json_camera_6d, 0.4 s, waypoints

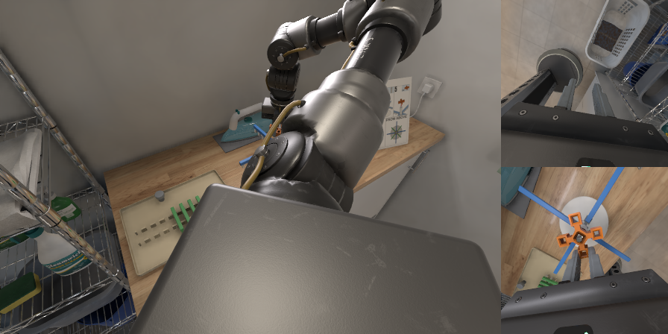R 94 -114 774, 2 62 78, 98 15 -15, 16. L -361 543 311, 0 70 72, -70 -51 50, 32. Head -74 46. Camera 1626, 0 -70 -72
{"right": {"position": [0.094, -0.114, 0.774], "rotation": [0.215, -0.768, 0.603, 0.976, 0.154, -0.151], "gripper": 0.016}, "left": {"position": [-0.361, 0.543, 0.311], "rotation": [-0.718, 0.500, -0.485, -0.696, -0.514, 0.502], "gripper": 0.032}, "head": [-1.291, 0.801]}

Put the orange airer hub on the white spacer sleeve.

{"right": {"position": [0.094, -0.111, 0.775], "rotation": [0.215, -0.769, 0.603, 0.976, 0.154, -0.151], "gripper": 0.028}, "left": {"position": [-0.361, 0.543, 0.311], "rotation": [-0.718, 0.500, -0.485, -0.697, -0.513, 0.501], "gripper": 0.032}, "head": [-1.290, 0.801]}
